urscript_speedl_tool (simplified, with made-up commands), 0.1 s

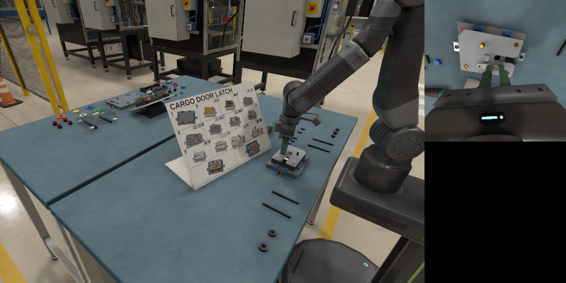R 285 488 757, 0 100 0, -39 0 -92, 16. Base. Camera 553, 1 52 86, 100 -2 0

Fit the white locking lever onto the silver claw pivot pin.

speedl(in_tool([0.000, 0.000, 0.009, 0.00, 0.00, 0.00]), a=5)
rq_move(254)
set_base([0.000, 0.000, 0.00])
